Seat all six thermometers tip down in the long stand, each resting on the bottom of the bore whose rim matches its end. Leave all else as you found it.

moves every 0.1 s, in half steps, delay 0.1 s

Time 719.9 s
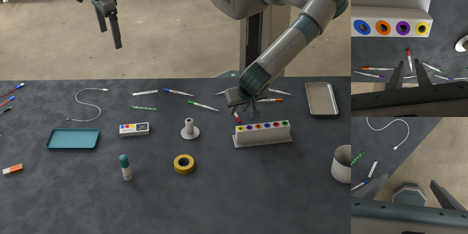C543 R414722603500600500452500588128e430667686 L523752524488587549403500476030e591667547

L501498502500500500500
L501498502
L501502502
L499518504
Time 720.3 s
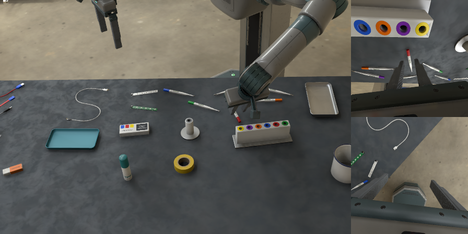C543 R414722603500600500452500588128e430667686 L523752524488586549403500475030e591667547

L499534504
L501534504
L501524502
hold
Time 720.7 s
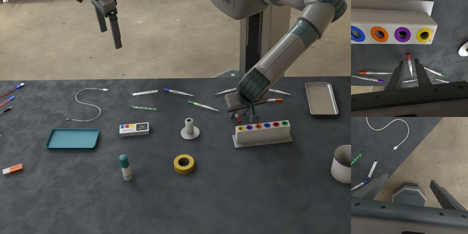C543 R414722603500600500452500588128e430667686 L523758524488586549403500476030e590669545

hold
hold
L501498502500500500470
hold
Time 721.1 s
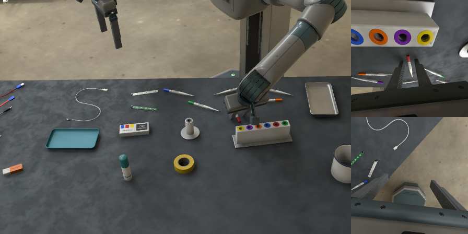C543 R414722603500600500452500588128e430667686 L523758524488587549403500476028e590670545

hold
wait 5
L503496505
L502494507
hold
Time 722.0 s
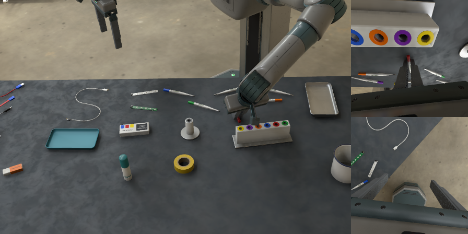C543 R414722603500600500452500588128e430667686 L523758524488586549403500476008e591670545

hold
hold
L501480502
L501462502498502501500
L504444501487504503500
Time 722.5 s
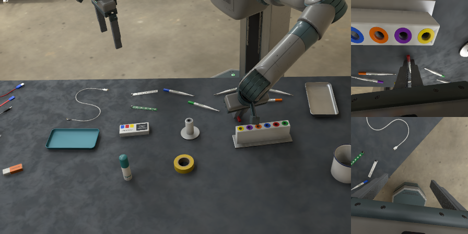C543 R414722603500600500452500588128e430667686 L523757525488586549403500476008e591669546

L508436500474508503500
L511436497464512503500
L514438495460514504500
L517442492460514504500
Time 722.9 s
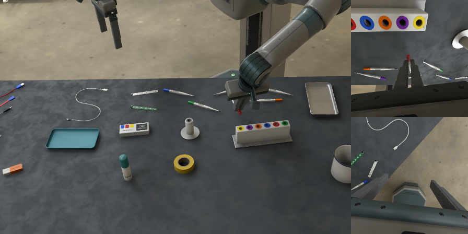C543 R414722603500600500452500588128e430667686 L523748524488592538402495480008e597663550

L518444488460514504500
L521444483458514503500
L524446480456516503500
L528446479455516505500
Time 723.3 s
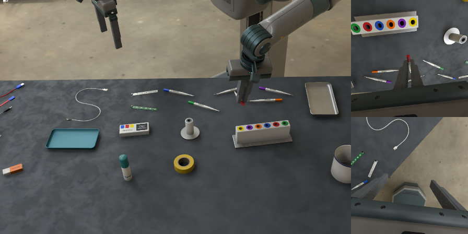C543 R414722603500600500452500588128e430667686 L527737521488598513401489491008e607653559

L531448477455516505500
L531450475455514505500
L532452471455514505500
L533456470455516505500e546472554
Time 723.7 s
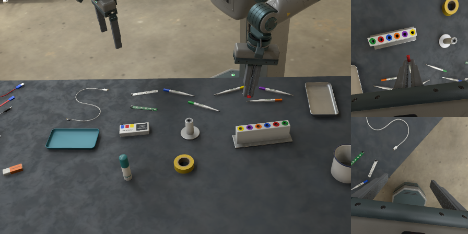C543 R414722603500600500452500588128e430667686 L532729517485598487401485504008e616647568

L535458470455516505500e548476554
L535462470453516504500
L535464470453514504500
L537470469453514504500
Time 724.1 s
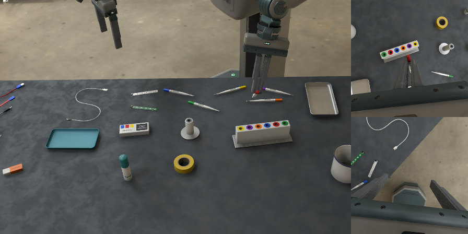C543 R414722603500600500452500588128e430667686 L538722511480591463403485518008e625643578

L535474468455514505500
L535478468455516505500
L533482470453516504500
L532486471453516504500
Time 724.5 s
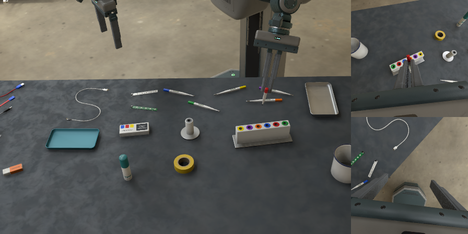C543 R414722603500600500452500588128e430667686 L544718505473577442405489530008e634644586

L530492473453516504500
L531498471455514505500
L528504472459514506500
L519504482472508505500
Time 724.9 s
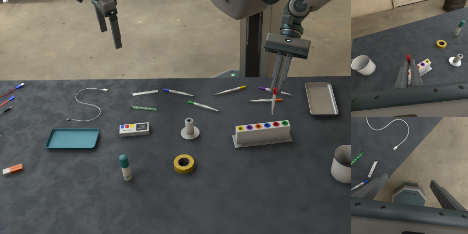C543 R414722603500600500452500588128e430667686 L548717500466560428408495540008e643652589

L510500494485504502500
L502498501
hold
hold
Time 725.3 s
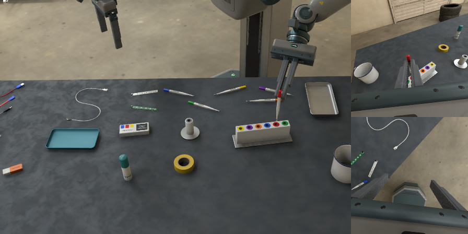C543 R414722603500600500452500588128e430667686 L550718497461550423410499544008e648661590

hold
hold
L501506502498500499500
L499518502496500499500
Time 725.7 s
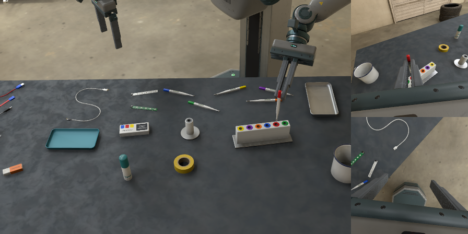C543 R414722603500600500452500588128e430667686 L551718497462550423410499544008e648662590

L499534504
L499544502
L501552504
L501552504
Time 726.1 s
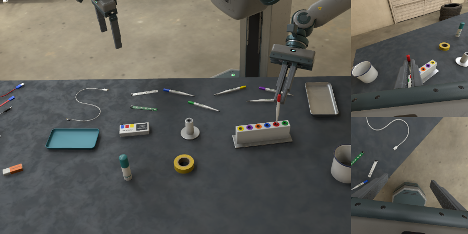C543 R414722603500600500452500588128e430667686 L550725497462549422410500544008e649668587

L501548504
L499538502
L501526502
L501516502
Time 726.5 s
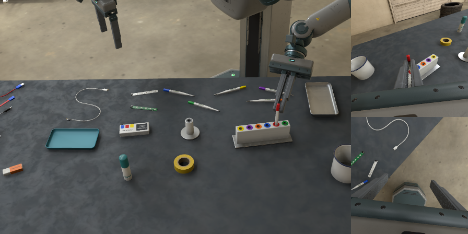C543 R414722603500600500452500588128e430667686 L550733497462549422410500544008e650673584

L501508502
L501502502500500500510
L501500502500500500508
hold
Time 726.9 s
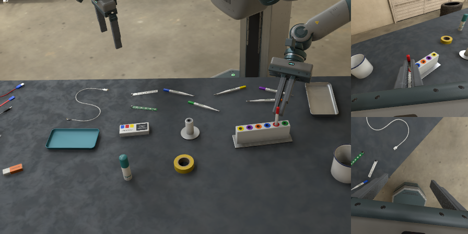C543 R414722603500600500452500588128e430667686 L550735497462549422410500544017e650674584

hold
hold
L501496502
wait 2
L506488516498502499500
L514482526497504497500
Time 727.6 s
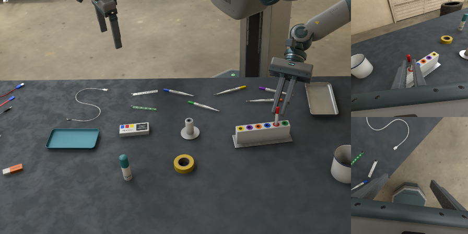C543 R414722603500600500452500588128e430667686 L551735497462549422410500544016e650674584

L515480531491514494500
L511486528485524488500
L505492520479530484500
L504494518478534482514
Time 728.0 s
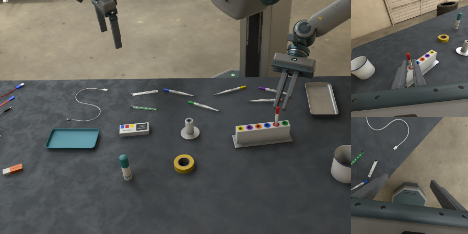C543 R414722603500600500452500588128e430667686 L553732502457546423415507552016e654672591

L502496517478536482500
L502496517477536479500
L499496518476536481500
L499496520476536481500
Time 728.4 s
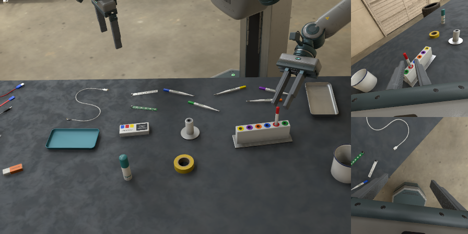C543 R414722603500600500452500588128e430667686 L553732504447542426427522565030e656672595

L499498520476536481500
L498500522477536479500
L496500522477536479500
L496500524477536479500
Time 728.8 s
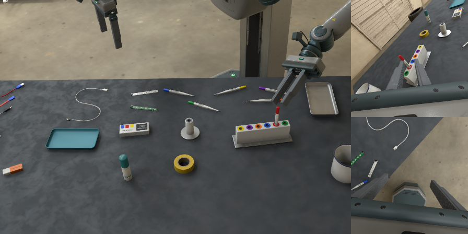C543 R414722603500600500452500588128e430667686 L552732507437539433446540574030e659673599

L494500523476536481500
L493502525476538481500
L493502527476538481500
L493502527476538481500
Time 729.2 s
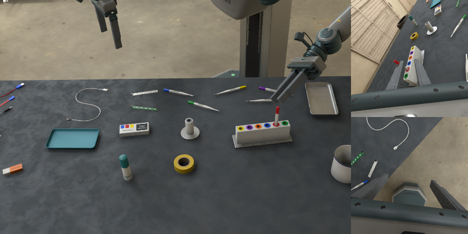C543 R414722603500600500452500588128e430667686 L551733511426538444472558577030e660675601

L490502528477536479500
L488502528477536479500
L488504530477536479500
L488504528476538481500
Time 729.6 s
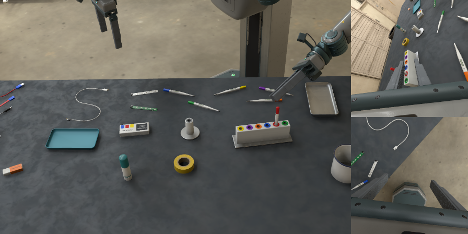C543 R414722603500600500452500588128e430667686 L549734516420540455496570571030e660675601

L488506530476538481500
L488506530474538481500
L487506532474538481500
L485506533477538479500
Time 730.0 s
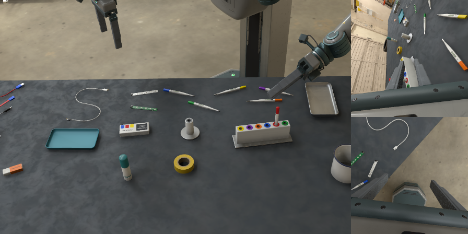C543 R414722603500600500452500588128e430667686 L547735520416544468520579558030e660676599

L485504533477536479500
L485506531477536479500
L485508533476536481500e489502478
L485508533476538481500e490504477
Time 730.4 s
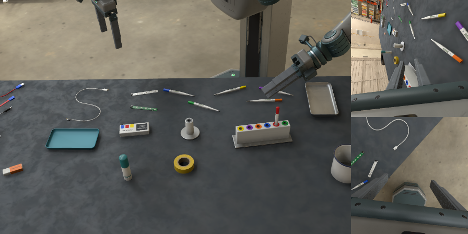C543 R414722603500600500452500588128e430667686 L544737526417551480541582539030e658675596

L485508533476538481500
L485508533474538481500
L484510535475536479500
L482508535477536479500
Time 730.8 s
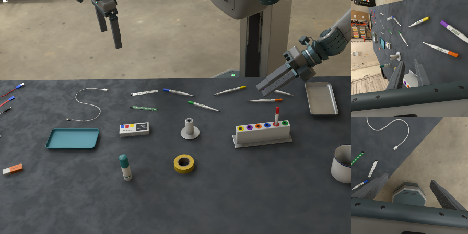C543 R414722603500600500452500588128e430667686 L542739531419558490557581516030e656674593

L484508535477536479500
L485508533476538481500
L485510533476538481500
L483510533476538481500
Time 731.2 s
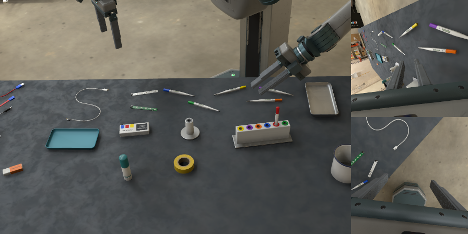C543 R414722603500600500452500588128e430667686 L539740537426567498567573490030e652670589

L483510533477536479500
L484510535477536479500
L484510535474538481500
L485512533476538481500e473492470
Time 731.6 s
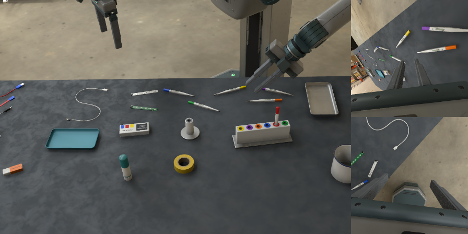C543 R414722603500600500452500588128e430667686 L536742541434575503571563469030e648667585

L485512533476538481500e471492469
L485512531477536479500e471488469
L485510531474536481500e465490468
L487512532476536481500e467488468
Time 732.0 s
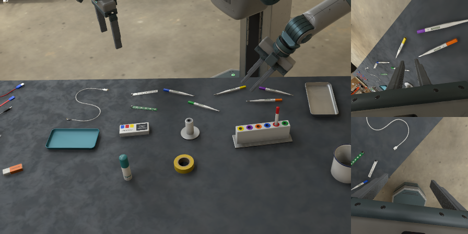C543 R414722603500600500452500588128e430667686 L533745547446584505567547442030e642664580

L487512532476538481500e465490468
L488512530477538479500e464492465
L488512530477538479500e462496463
L488512528476536481500e462496465
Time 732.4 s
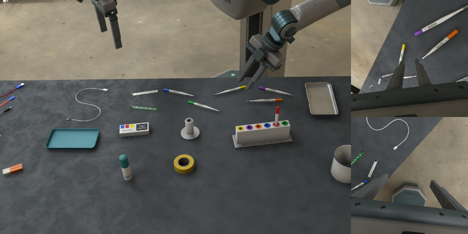C543 R414722603500600500452500588128e430667686 L531748552457590503555529422030e637662575

L490512530476536481500e462500463
L490512530474536481500
L490514530474536481500
L490518530478534482500
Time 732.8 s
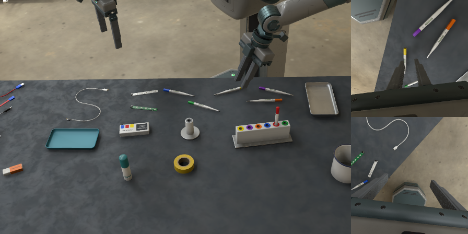C543 R414722603500600500452500588128e430667686 L529750557469595497539510409030e630662569

L492512523485524488500
hold
hold
L501498504
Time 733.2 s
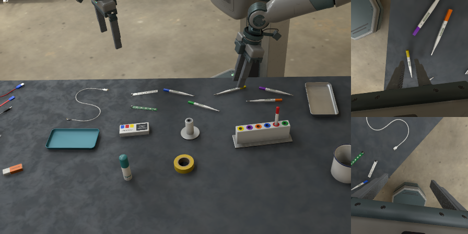C543 R414722603500600500452500588128e430667686 L528752560475597493527500404030e626663565

hold
L499502504
L499520504
L501536504
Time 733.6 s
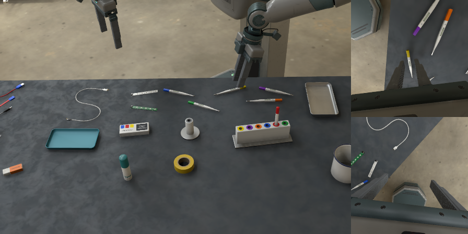C543 R414722603500600500452500588128e430667686 L527753560475597493527500404030e626663565

L501536504
L501524502
L501510502
hold
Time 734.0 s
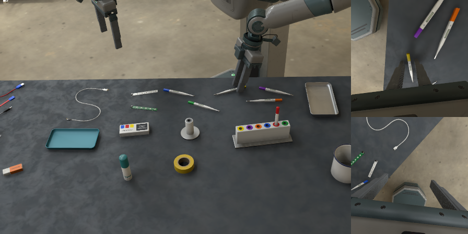C543 R414722603500600500452500588128e430667686 L527759560475597493527500404030e625666563

hold
L501498502500502500470
hold
hold
